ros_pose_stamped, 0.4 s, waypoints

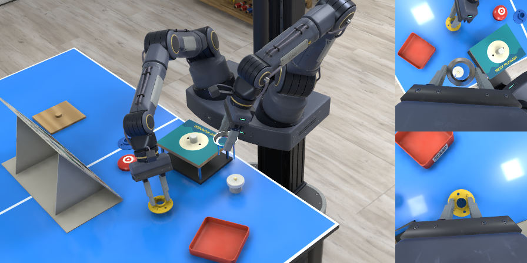R 653 139 99, 20 42 -89, 90 -44 0, 33. L 470 240 246, 28 -25 -93, -67 -74 0, 67. Camera 1519 1128 1313, -58 -55 -60, -65 76 -7
right_pose: {position: {x: 0.6533, y: 0.1391, z: 0.0993}, orientation: {x: -0.824, y: -0.514, z: -0.200, w: 0.127}}
right_gripper: {position: 0.0331}
left_pose: {position: {x: 0.4699, y: 0.2403, z: 0.2464}, orientation: {x: 0.916, y: -0.351, z: 0.180, w: 0.068}}
left_gripper: {position: 0.0665}

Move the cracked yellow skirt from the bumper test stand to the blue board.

right_pose: {position: {x: 0.6534, y: 0.1398, z: 0.0909}, orientation: {x: -0.824, y: -0.514, z: -0.200, w: 0.127}}
right_gripper: {position: 0.0000}
left_pose: {position: {x: 0.4700, y: 0.2404, z: 0.2464}, orientation: {x: 0.917, y: -0.351, z: 0.180, w: 0.068}}
left_gripper: {position: 0.0571}
